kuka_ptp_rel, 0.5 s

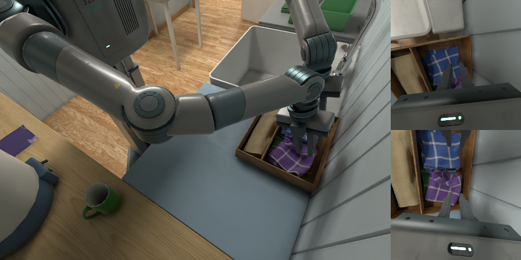R joints 75 -1 -83 57 -120 74 -30, 783 85 102, 32 7 -94, 95 -2 32, 22. L joints 86 35 -107 82 74 -57 -31, 768 234 86, 33 -4 -94, 94 7 33, 22. Torso joints 801. Base. Camera 747 -334 669, -43 41 -81, 78 61 -11

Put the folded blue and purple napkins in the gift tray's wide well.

R: PTP_REL {A1 0.30, A2 -0.03, A3 0.10, A4 0.01, A5 0.53, A6 0.60, A7 -0.28}
L: PTP_REL {A1 0.15, A2 0.22, A3 0.28, A4 0.51, A5 -0.08, A6 -0.43, A7 0.18}
